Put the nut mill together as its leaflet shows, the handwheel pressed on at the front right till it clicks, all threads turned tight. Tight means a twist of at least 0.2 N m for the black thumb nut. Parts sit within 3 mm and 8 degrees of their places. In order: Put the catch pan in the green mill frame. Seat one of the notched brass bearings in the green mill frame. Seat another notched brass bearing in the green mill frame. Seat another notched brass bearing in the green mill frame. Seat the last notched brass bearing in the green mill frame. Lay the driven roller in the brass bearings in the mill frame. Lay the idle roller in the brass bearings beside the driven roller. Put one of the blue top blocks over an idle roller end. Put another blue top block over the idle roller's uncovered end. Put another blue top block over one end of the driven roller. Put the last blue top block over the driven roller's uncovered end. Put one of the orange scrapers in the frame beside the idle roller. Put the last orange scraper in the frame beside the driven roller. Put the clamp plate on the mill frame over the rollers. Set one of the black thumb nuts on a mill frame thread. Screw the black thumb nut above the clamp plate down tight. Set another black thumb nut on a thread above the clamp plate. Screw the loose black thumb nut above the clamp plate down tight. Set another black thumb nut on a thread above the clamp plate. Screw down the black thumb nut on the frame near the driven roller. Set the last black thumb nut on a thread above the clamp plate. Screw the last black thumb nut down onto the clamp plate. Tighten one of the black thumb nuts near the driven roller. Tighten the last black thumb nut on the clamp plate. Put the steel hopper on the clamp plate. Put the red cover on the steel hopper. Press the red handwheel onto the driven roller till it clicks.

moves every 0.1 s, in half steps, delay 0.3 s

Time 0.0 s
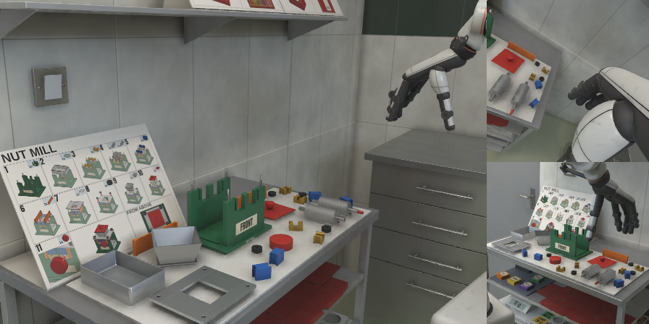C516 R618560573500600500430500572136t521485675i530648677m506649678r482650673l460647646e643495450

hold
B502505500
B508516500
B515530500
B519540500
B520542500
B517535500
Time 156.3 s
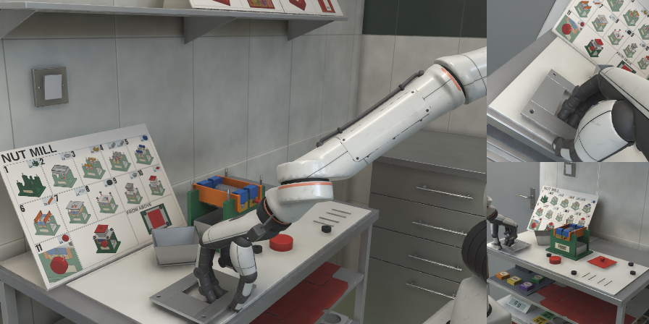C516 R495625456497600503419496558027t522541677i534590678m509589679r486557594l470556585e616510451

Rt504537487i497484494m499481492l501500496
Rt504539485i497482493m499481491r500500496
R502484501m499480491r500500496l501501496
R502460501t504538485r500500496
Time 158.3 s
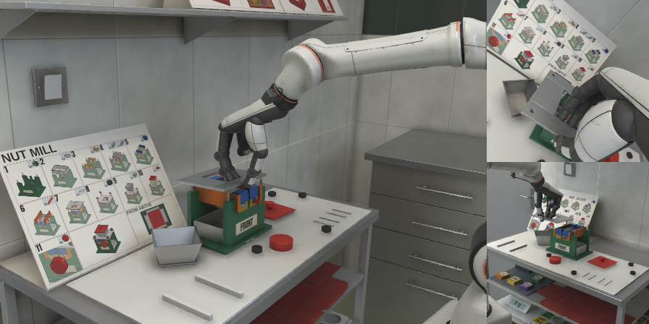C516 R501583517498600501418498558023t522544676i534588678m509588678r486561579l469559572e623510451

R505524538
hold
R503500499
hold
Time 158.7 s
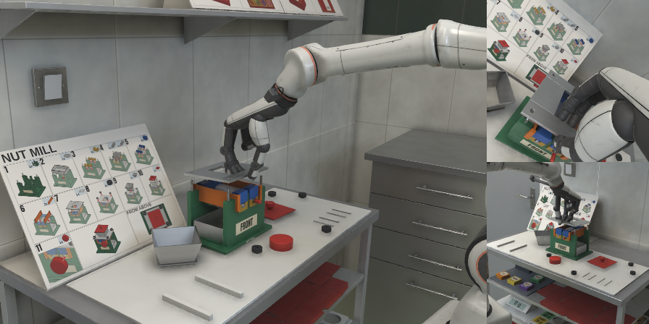C516 R503587534498600501418498558023t522544676i534588678m509588678r486561579l469559572e616510456

hold
hold
hold
R501496498
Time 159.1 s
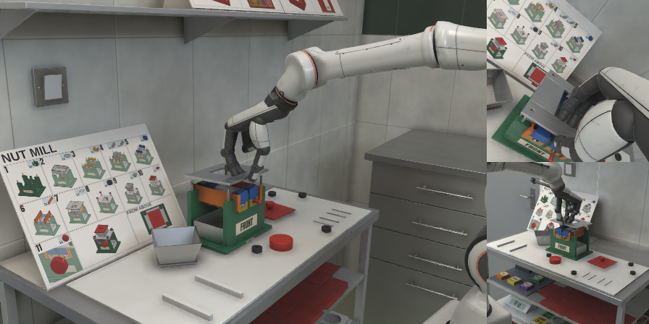C516 R503587534498600502419497558023t522544676i534588678m509588678r486561579l469559572e616510455

hold
R503496499
hold
R503496499501500503500
hold
R503498499
R503500499503500503500
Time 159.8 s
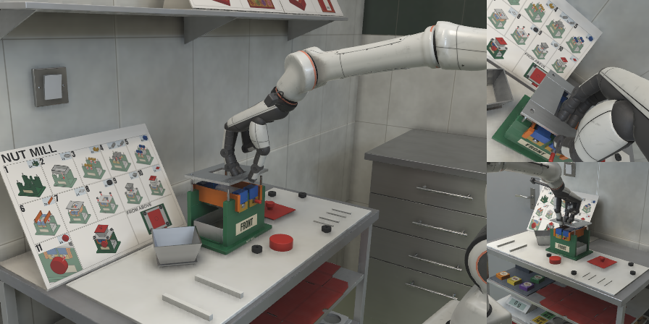C516 R503587534497600502419497558023t522544676i534588678m509588678r486561579l469559572e617510455

R503502499505500504500
R503502499505500504500
R503506499505500504500
R503508499
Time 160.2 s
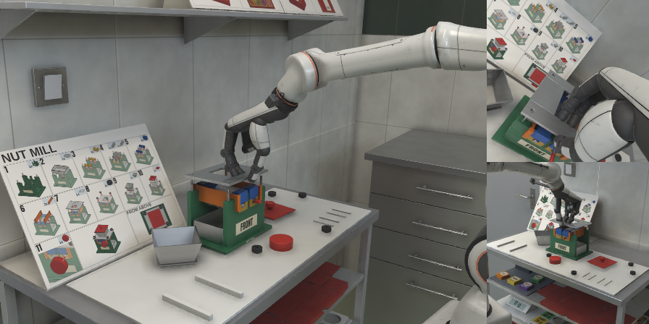C516 R503588534496600503419495558023t522544676i534588678m509588678r486561579l469559572e618510455

R503514499
R502518501
R502520501
R503516499
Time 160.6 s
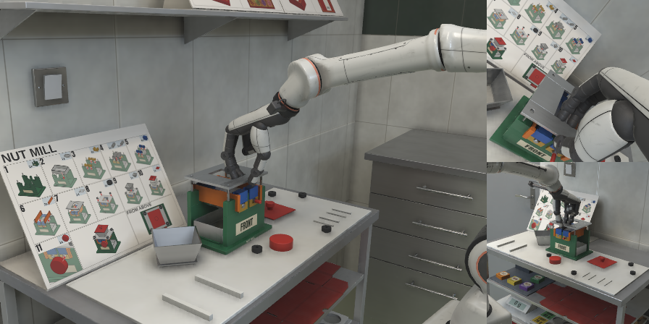C516 R503590533495600506419492558023t522544676i534588678m509588678r486561579l469559572e618510454

R503508499
R503502499
hold
hold
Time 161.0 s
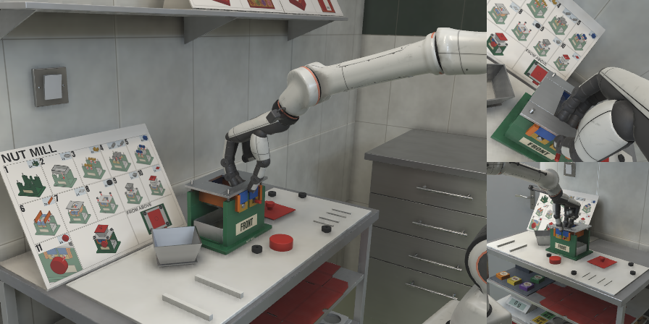C516 R503594534495600506419492558023t522544676i534588678m509588678r486561579l469559572e618510455

Rt502519494i498490497m499489495
Rt500499500i500499500m500499500
Ri500501500m500501500
Rt500499500i500502500m500501500
Rt500499500i500502500m500502500
Rt500498500i500502500m500502500
Rt500494500i500506500m500507499r500498505l501498505
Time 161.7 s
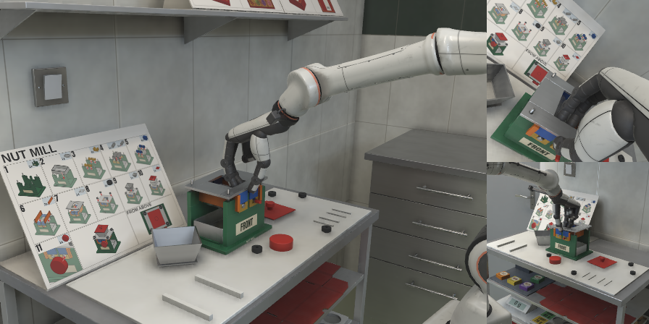C516 R503594534494600506419492558027t521542676i534590678m509590679r486561579l469559572e618510455

Rt500495500i500505500m500506499l500498504
Rt500497500i500503500m500503499r500497510l501497508
Rr500499506l500499504
R502488501t500501500r500500505
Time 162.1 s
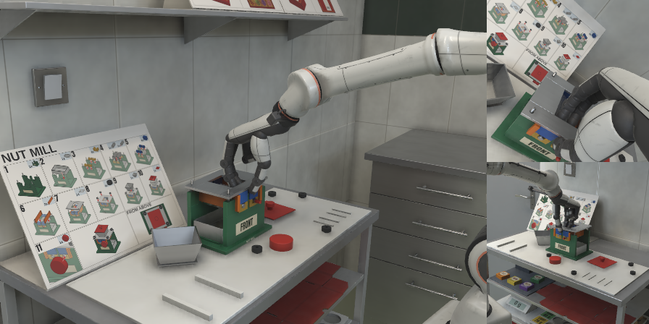C516 R503594533494600506419492558035t521538676i534594678m509595678r486560582l469558574e618510454

R502468501r500500503l500500502
R503462499r500500503l501500502
R503478499r500500503l501500502
Rr500499502l501500502
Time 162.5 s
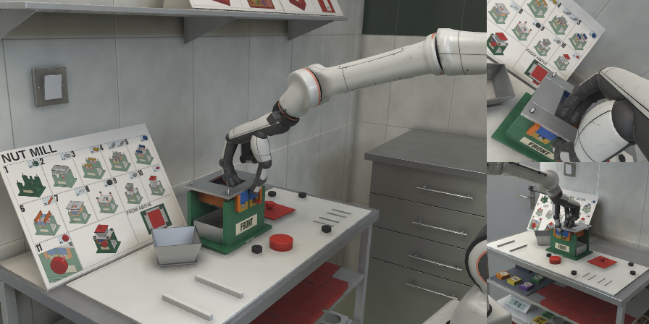C516 R503593534494600506419492558038t521537676i534596678m509596678r486558590l469556579e618510454

Rr500499502l500500502
Rl500500502
Rl500499502
R502494501t500502500i500497500m500498500
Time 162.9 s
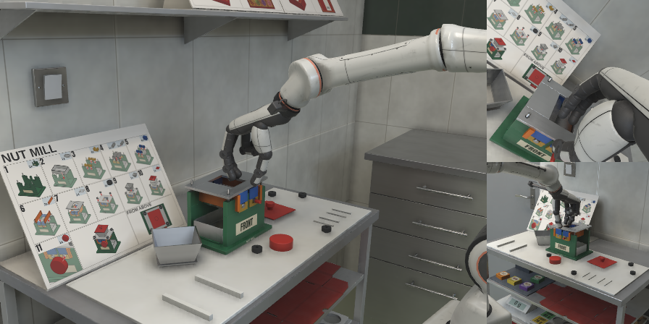C516 R503589533494600506419492558037t521537676i534596678m509596678r486558593l470556582e619510454

R507476511t500503500m499499500
R516460525t501515497i499492498m499493498r500500497l501501498
R536470558499500497500t500499500i499499500m499500500r499500500l501500500
R553490589497500497500t501509498i499494499m500495499r500500498l501500498
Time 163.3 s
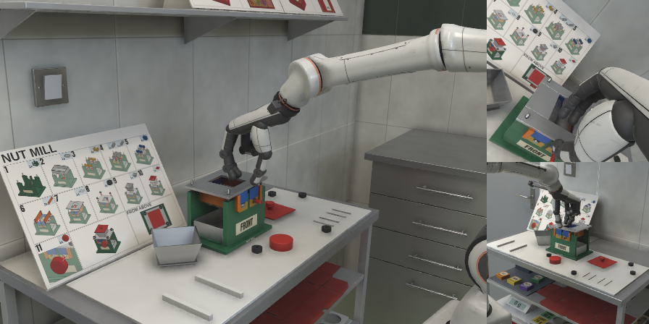C516 R503587534494600506419492558034t521539676i534594678m509595677r486557594l469555585e619510454

R560516605t499494502i500503501m500501502r500500501l500500501
R563530608498500499500r500500501l500500501
R563538608499500497500
R560540605
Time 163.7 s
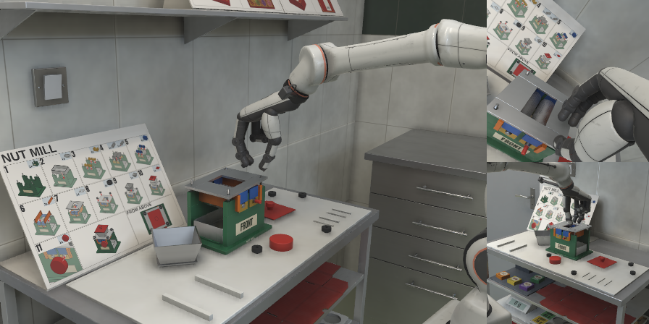C516 R513585551495600504419494558022t522546675i533589677m509591677r486557592l470556583e616511458

R561542603501502498500
R561542603501502498500
R561542603501500498500
R561542603501500498500
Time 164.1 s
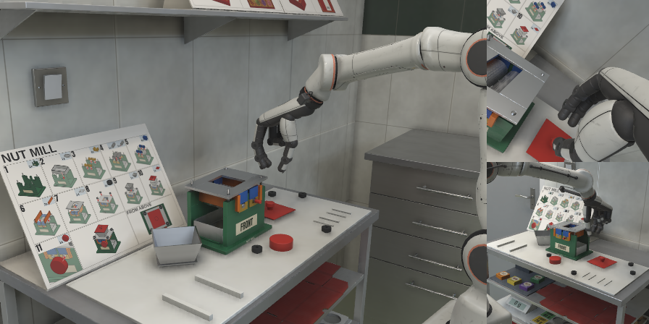C516 R526593574497600502418496558030t521541677i533592678m509592678r486557594l470555585e610513470

R559544600501502498500
R558548598501502498500
R554556592501500498500
R547564581501500498500
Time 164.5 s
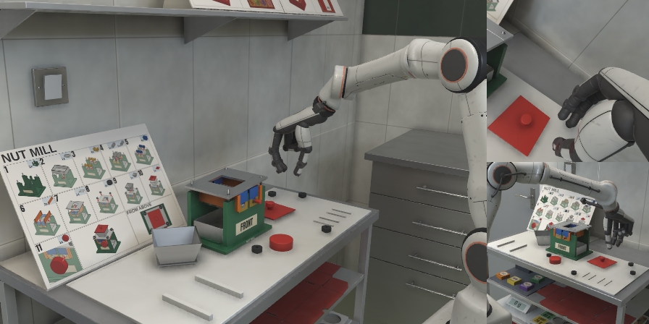C516 R539603596498600501418498558030t521541677i533592678m509592678r486557594l470555585e607518486

R532562554
R516550527
R505526508
hold
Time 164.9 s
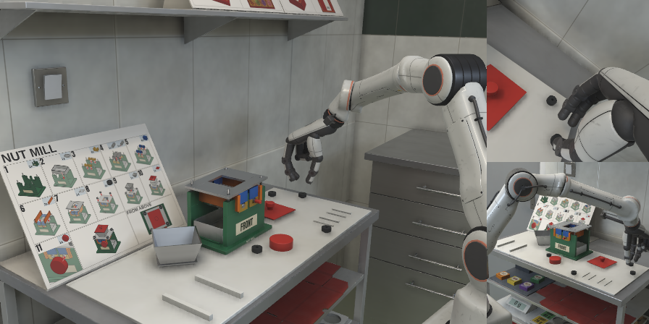C516 R548617613499600499418500557030t521541677i533592678m508592678r486557594l470555585e607527502

hold
hold
R499498497500500500500
hold
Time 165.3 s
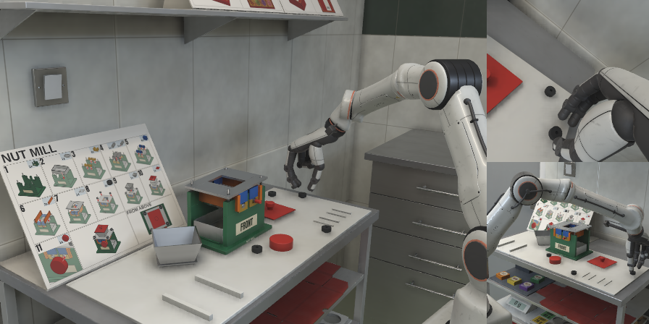C516 R549620615499600501418499558030t521541677i533592678m509592678r486557594l470555585e607528503

R501506498
R499516496
R500526494500502500500
R499528496
R501522496
